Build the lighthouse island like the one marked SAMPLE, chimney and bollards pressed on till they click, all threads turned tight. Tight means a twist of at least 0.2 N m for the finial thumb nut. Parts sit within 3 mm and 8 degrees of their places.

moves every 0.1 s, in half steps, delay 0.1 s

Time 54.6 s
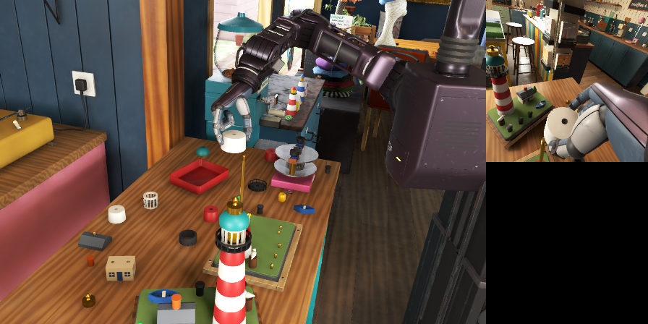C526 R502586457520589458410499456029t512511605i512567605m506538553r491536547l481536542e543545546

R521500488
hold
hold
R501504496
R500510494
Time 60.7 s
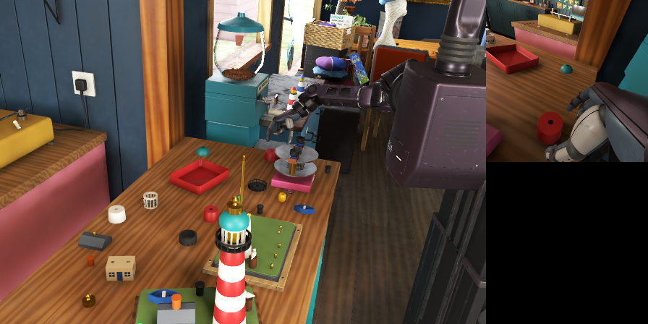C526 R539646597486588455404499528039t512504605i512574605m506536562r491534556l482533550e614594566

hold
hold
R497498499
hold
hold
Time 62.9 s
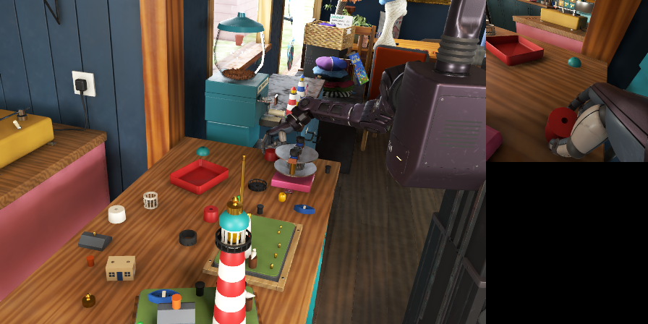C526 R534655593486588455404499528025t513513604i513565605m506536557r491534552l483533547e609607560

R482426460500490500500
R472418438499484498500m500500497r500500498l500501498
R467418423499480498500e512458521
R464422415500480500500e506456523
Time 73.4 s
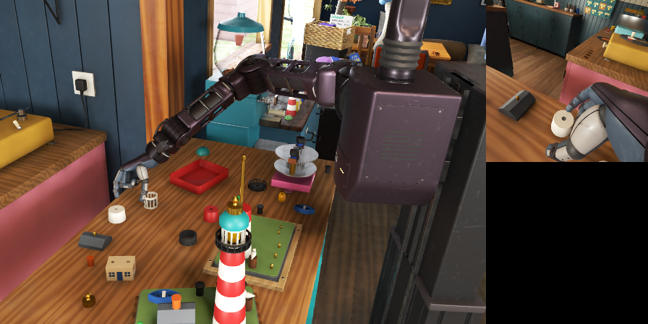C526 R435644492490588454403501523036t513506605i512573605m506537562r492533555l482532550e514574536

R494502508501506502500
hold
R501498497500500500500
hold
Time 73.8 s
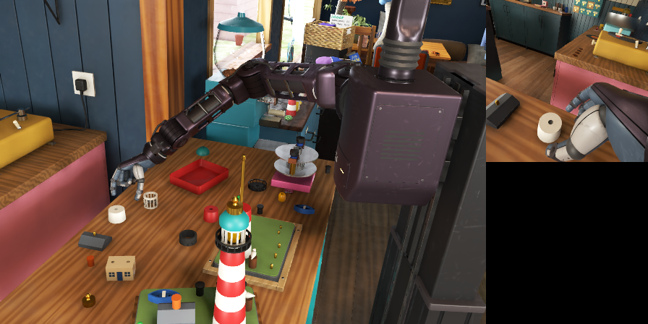C526 R432646496486588455404499529036t513506605i512573605m506537562r492533555l482532550e514576536

hold
hold
R492512494
R482526489e476508474
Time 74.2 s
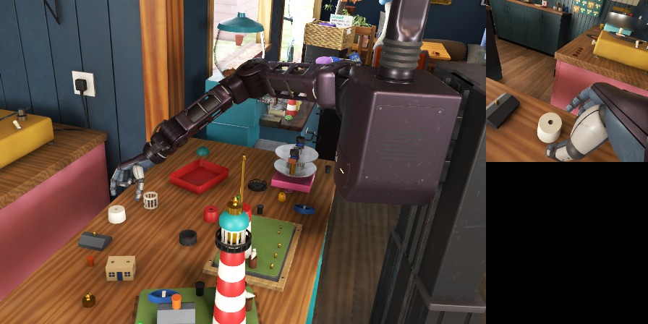C526 R432646496486588455404500529036t513506605i512573605m506537562r492533555l482532550e514576535

R478538484e472518467
R481538481
R489536481
R494530483t500505500i500494500
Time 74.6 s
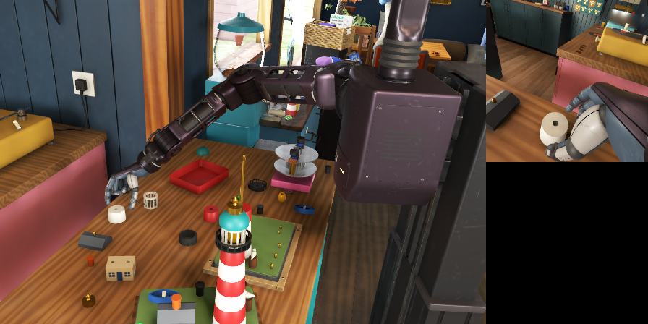C526 R428653493487588455404500528036t513506605i512573605m506537562r492533555l482532550e509581529

R498518488t500511500i500488500
R500506494t500501500i500498500
Rt500506499i501495499r500500499
Rt500511498i501490498m500500497r500500498l500501498
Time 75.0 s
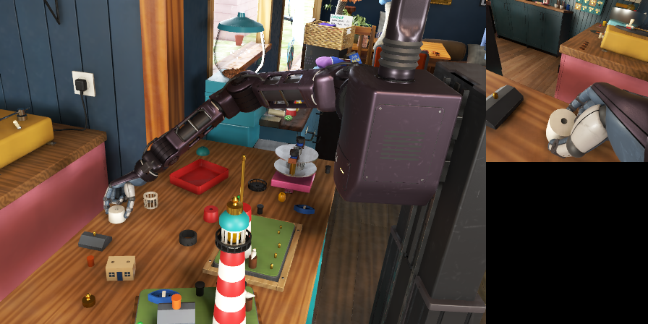C526 R427657492486588455404500529026t513512605i512565605m506537562r492533555l482532550e508583527

Rt501516497i502485497r500500497l501500498
Rt501514498l501500498
Rt501514498i501485498m500500497r500500498l501500498
R502494499r500500498l500500498
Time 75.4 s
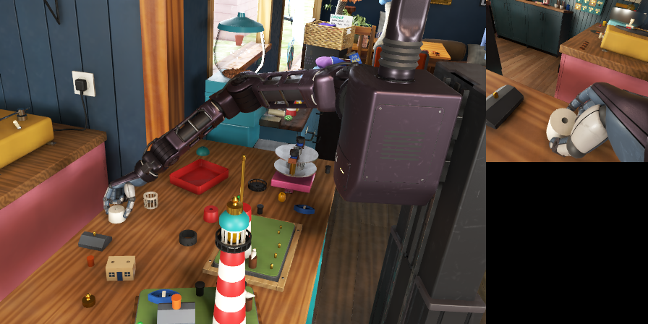C526 R427657492486588455404500529023t513515604i513564605m506537559r492533553l483533548e508583527

R503476497m500500497r500500498l500500498
R506456494500496500500t501515497m500500497r500500498l500500498
R521436480500484500500
R537424466499472498500m500500498r500501498l500501498
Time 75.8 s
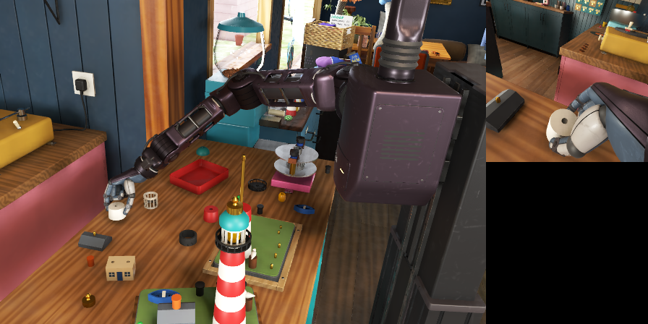C526 R427653491487588455404500528023t513514604i512563605m506537555r492533550l482533545e509580529

R551422459499466498500
R558424454499462498500e517430526
R566428454501460497500e529458530
R569428455500458500500i502485497m500501499r499501499l500501499
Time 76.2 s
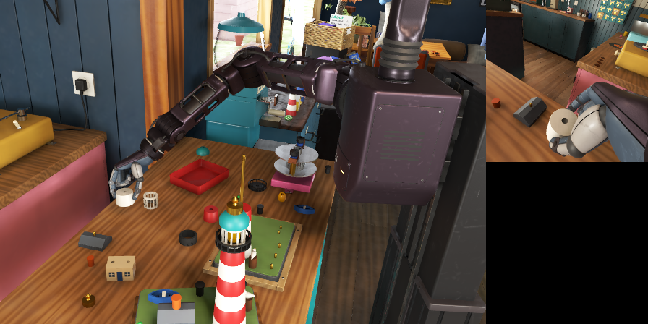C526 R438636483499588453400500504023t513515604i512564605m506537554r492534549l482534543e513565535

R573426455500458500500
R575426455500458500500
R580424455500458500500
R580424457498458501500r500501499
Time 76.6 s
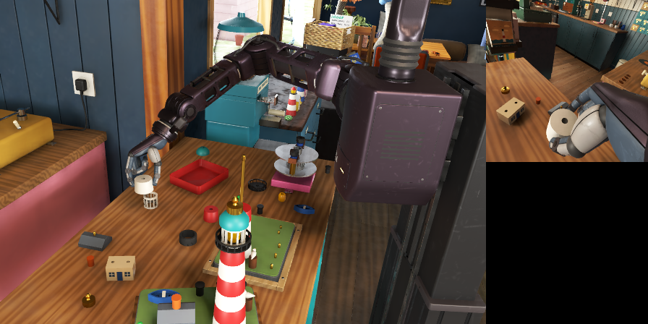C526 R450624476510589455402500479023t513515604i512563605m506538553r491535548l482535543e518561540

R582424461498460501500
R582424461500460500500
R582426463500460500500
R582430463498458501500
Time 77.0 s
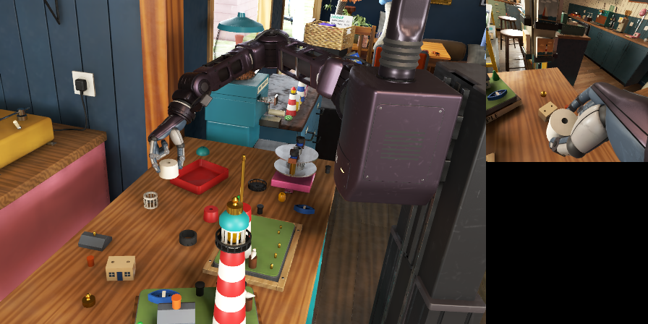C526 R468607468522589460413500451023t513515604i512563605m506538553r491536547l482535543e526557545

R581434465498458501500
R580438468500460500500
R576444469500460500500e506480500
R574450468499458498500
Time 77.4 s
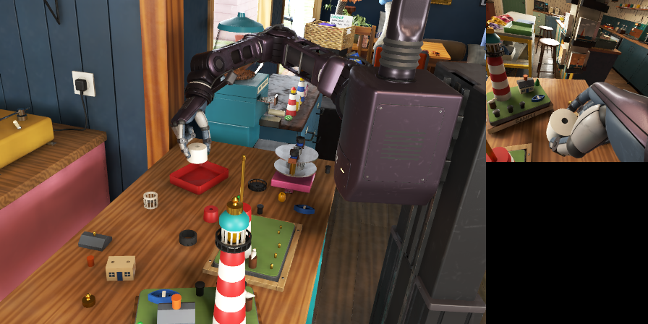C526 R483596463531589466427499431023t513515604i512563605m506538553r491536547l482535543e528555546

R568458470499458498500
R562466470499460498500
R556478472499462498500
R550488474502462499500
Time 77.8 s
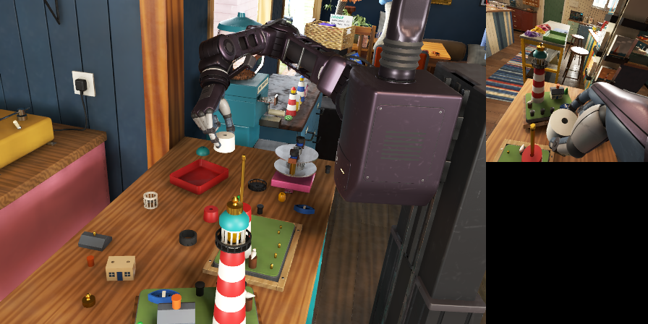C526 R497587458539589475449499414023t513515604i512563605m506538553r491536547l482535543e527552545

R541496477502468499500
R530500483502476499500
R516502490499486498500
hold
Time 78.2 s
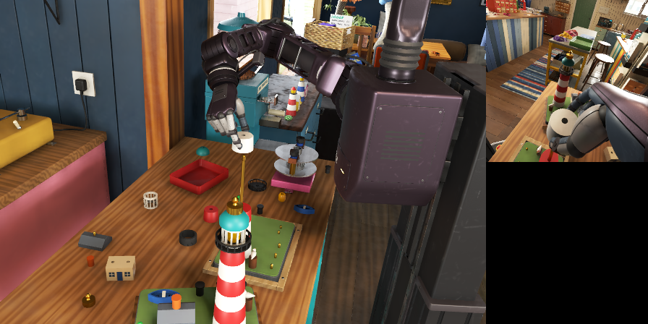C526 R505586455544589486469500405023t513515604i512563605m506538553r491536547l482535543e523551542

hold
R501498497t500514498
hold
R501502497
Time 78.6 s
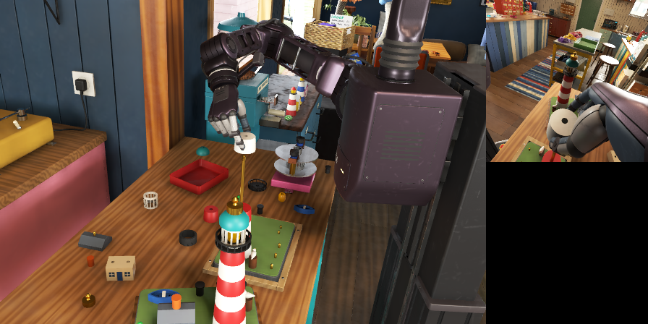C526 R506586454545588486472499404023t513515604i512563605m506538553r491536547l482535543e522552541

R499506498
R499510498499500503500
R501512496
R501514497
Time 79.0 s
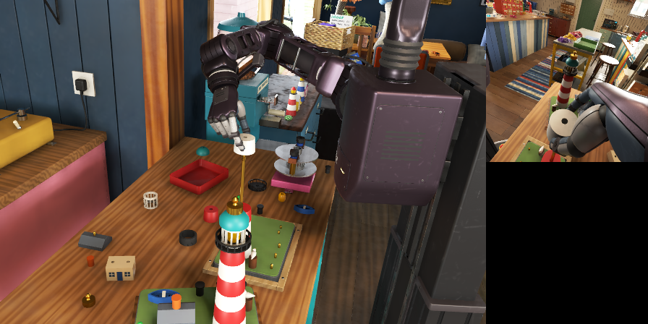C526 R506587454544589486472499404024t512514605i512563605m506538553r491536547l482535543e522552541

R501514497
R501522497e500504500
R501534497e501506502
R501552497
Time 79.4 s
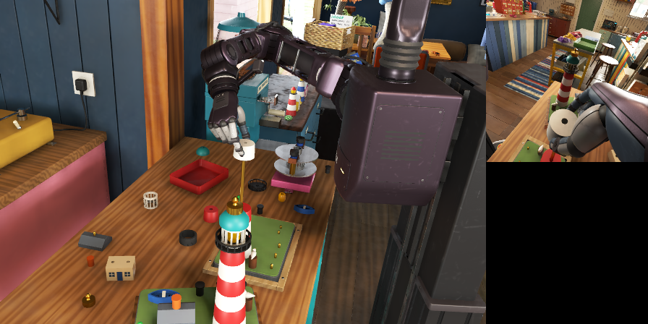C526 R506592454544589486472499404024t512514605i512563605m506538553r491536547l482535543e522554542

R501572497
R501582497
R501586497
R499582498
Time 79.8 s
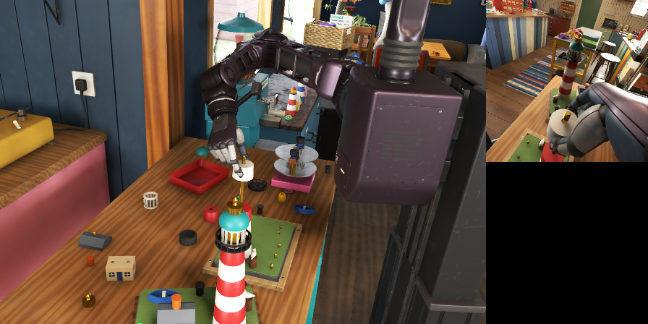C526 R506604454544589486472499404024t512514605i512563605m506538553r491536547l482535543e521559542

R501572497e492530496
R501556497e495518498
R499538498
R499520498t500508499i501493499
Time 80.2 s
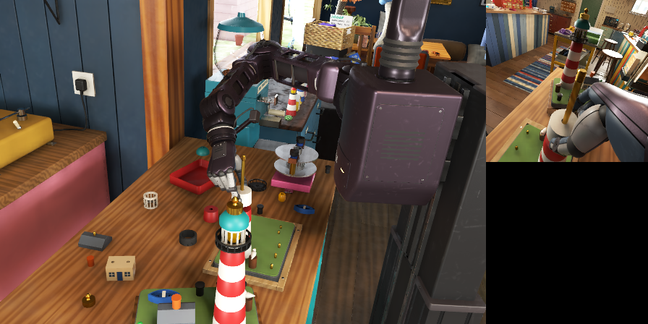C526 R506619454544589486472499404024t512514605i512563605m506538553r491536547l482535543e519566541

Rt500501500i500501500
Rt500498500i500502500
Rt500496500i500504500
R497490499t500493500i500506500m500499502r500500501l500500501
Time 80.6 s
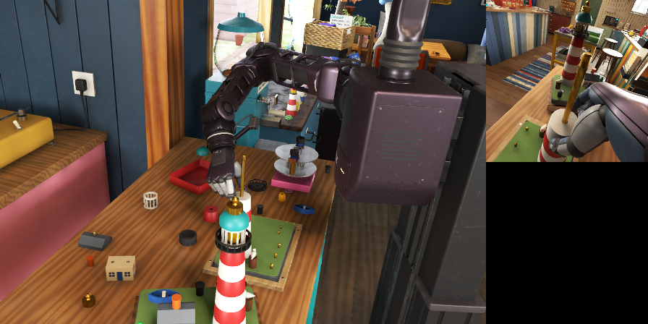C526 R505621454544589486472499404026t512513605i512565605m506538553r491536547l482535543e519566540

R490474501t500495500m500500505r500497503l500498504
R480466505500504500500m500500505r500498505l500499503
R472472504500510500500m500500505r500499503l501498503
R465488502502520499500t501492500i501509500m500500504r500500502l501500504
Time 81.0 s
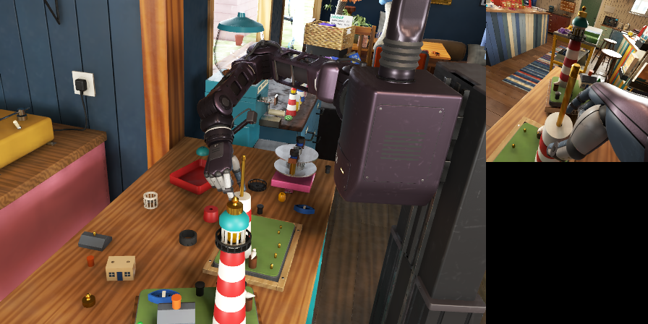C526 R503616455544589485470499405034t512507605i512571605m506538557r492533551l482533546e519564541

R457504498502530499500m500499504r500500502
R449518494500536500500
R447528493500538500500i500502500r500500502e491502493
R444534492500538500500r500500502l500500501e489498491
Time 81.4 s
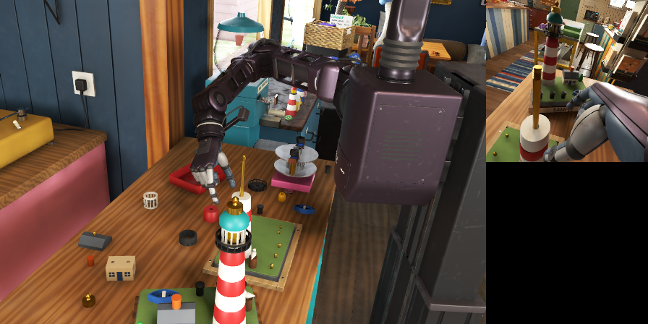C526 R493618454540589477451499413045t513500605i513579605m506536562r492534553l482533549e519564540

R440536491500538500500
R435536491500540500500r500500502
R432536488500540500500r500500501
R430538486501540502500
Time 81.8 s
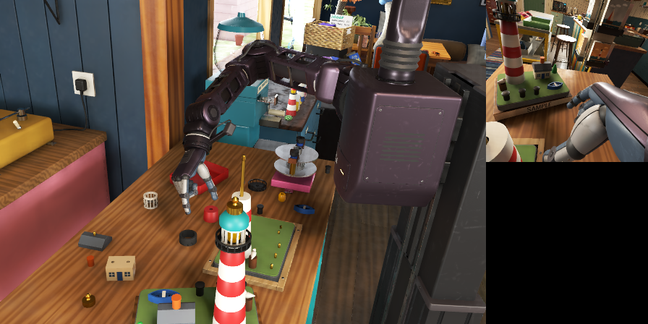C526 R482624453534588468432500426046t513499605i513580606m506536562r492533555l482533550e516564538

R428538487501538502500
R425536486501538502500
R425536484500538500500
R426536483500540500500
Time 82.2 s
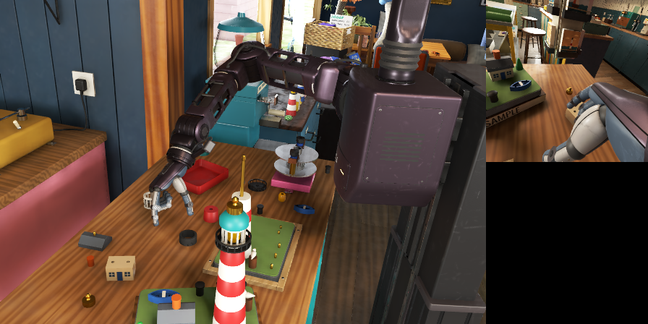C526 R467632450524588460415500447046t513499605i513580606m506536562r492533555l482533550e509565531

R429536484501540502500
R438536486501540502500
R448534484501538502500
R459530485501536502500
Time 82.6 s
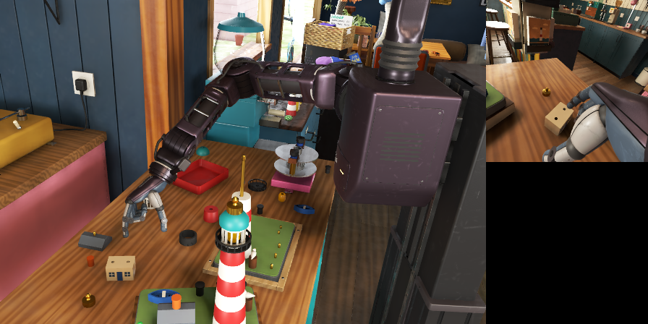C526 R453639447514588455404500471046t513499605i513580606m506536562r492533555l482533550e504575525

R472522486501530502500
R484514491500520500500
hold
hold
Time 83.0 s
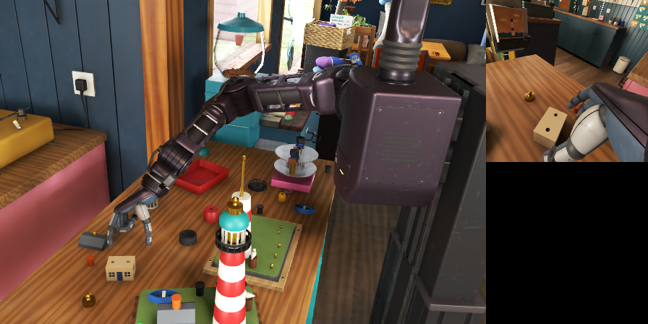C526 R446644444504588453400500491046t513499605i513580606m506536562r492533555l482533550e504585520

hold
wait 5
R493512492
R486526484e490510476
R484536478e487516469
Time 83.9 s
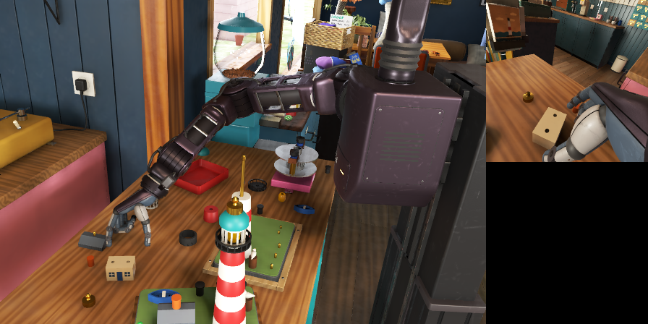C526 R445645444504588453400500492046t513499605i513580606m506536562r492533555l482533550e503586520

R488536477e490520470
R495536479
R499530484t500505500i500495500
R500518489t500511500i500489500
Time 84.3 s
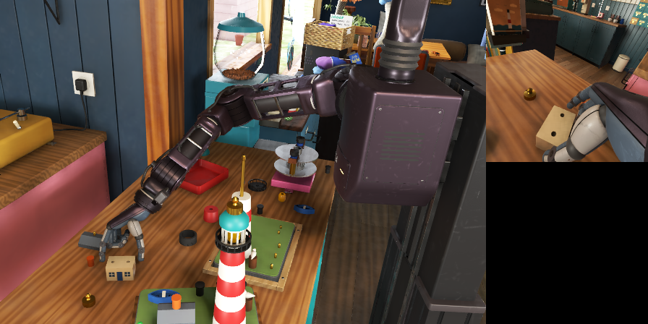C526 R443652440504588453400500491046t513499605i513580606m506536562r492533555l482533550e501589514

Rt500508500i500493500
Rt500504500
Rt500508500i500492500m500500498r500500498l500500498
Rt501513499i501486499m500500497
Rr500500497l501500498
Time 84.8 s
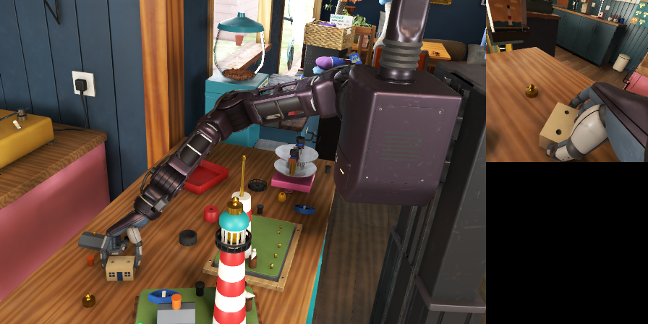C526 R442655439504588453400500492034t513507605i513572606m506537560r492533554l482533549e501591512

R503488497t501515498i501484498m500500497l501500498
R504466499500498500500t500516498r500500498
R511446502500490500500m500500497r500500498l500500498
R522442509502480499500r500500498l500500498
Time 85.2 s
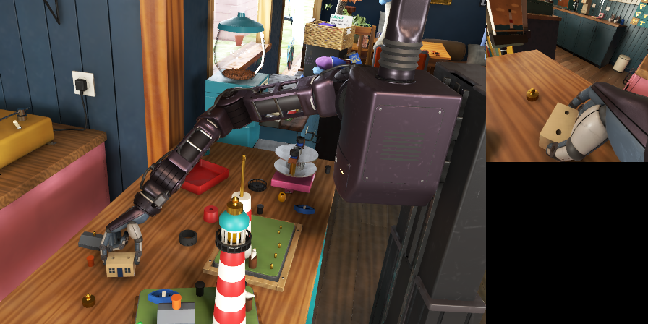C526 R443651439504588453400500490033t513508604i512571605m506537557r492533552l483533547e501590513

R538446519501470497500
R550458529501462497500m500500498r500500498l500500498e504418537
R562466538501460497500
R568474544501460497500e521430543
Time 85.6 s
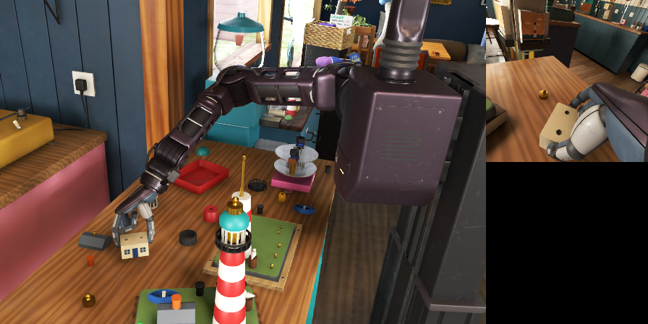C526 R451641444515588456405501470033t512508604i512571605m506537555r492533549l482533545e501577520

R577480550501458497500m500501498r500501499l500501499e535462551
R584484553500458500500
R592486557500458500500
R594488558500458500500
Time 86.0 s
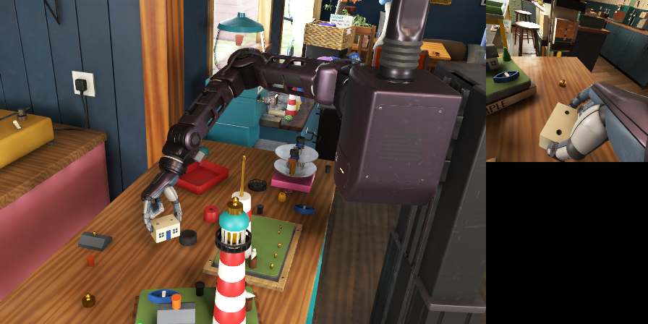C526 R468637456528589463418502442034t512508604i512571605m506538553r492534548l482534543e511569534

R599490559498456501500r500501499l500501499
R600492556498456501500
R601496554497458499500
R601496547499458498500
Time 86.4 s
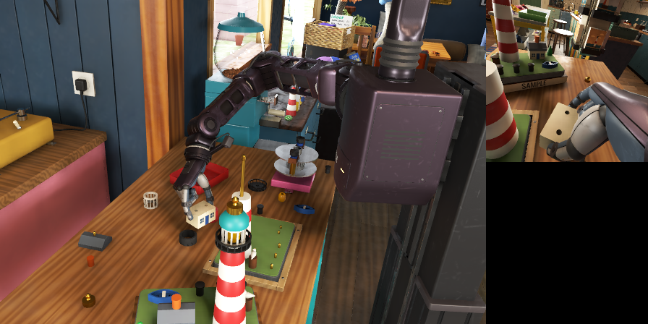C526 R485636467536589471436500423034t512508604i512571605m506538553r492535547l482535543e523572543

R596498539500458500500r499501499
R593500531500458500500e546498522
R579502521499462498500e531494515
R562504513499468498500
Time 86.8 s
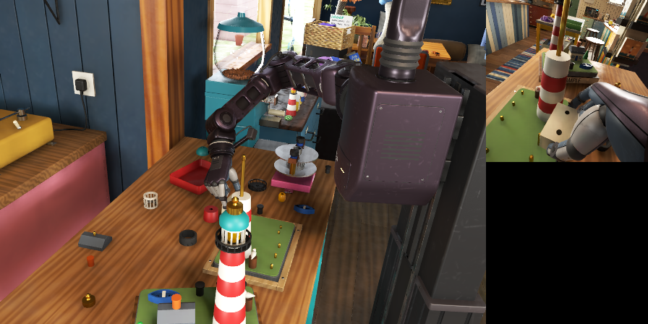C526 R504636475542589481459500409034t512508604i512571605m506538553r491536547l482535542e534573549

R539502503500478500500
R519502500
hold
hold
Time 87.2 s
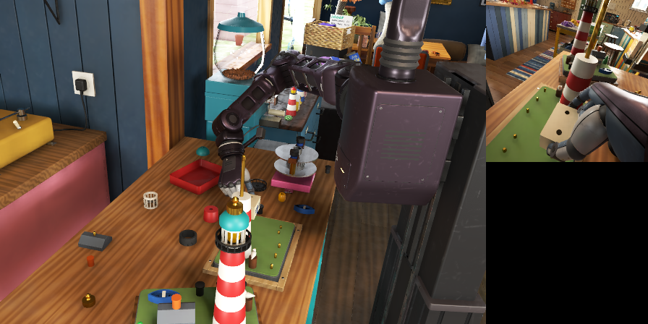C526 R511636476544589486471500404034t512508604i512571605m506538553r491536547l482535542e537573550

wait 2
R499504498501500497500
R499510496
R499514496
R499514498
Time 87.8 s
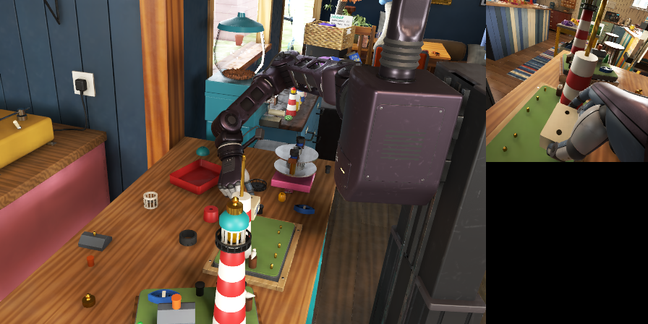C526 R511637476545588487471500404034t512508604i512571605m506538553r491536547l482535542e536573550

R500514500
R499516498
R501522497
R501530497
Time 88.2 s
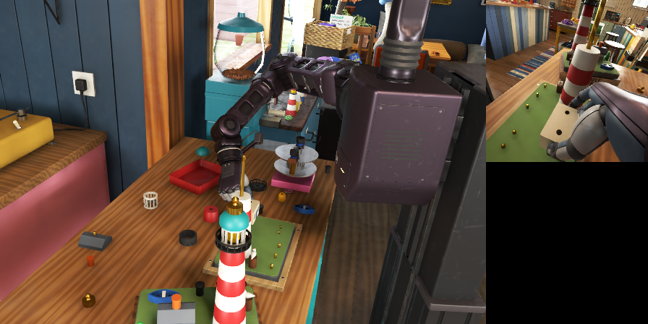C526 R511640476545588487471500404034t512508604i512571605m506538553r491536547l482535542e535575549

R501534497
R499536498
R499528498
R501520497
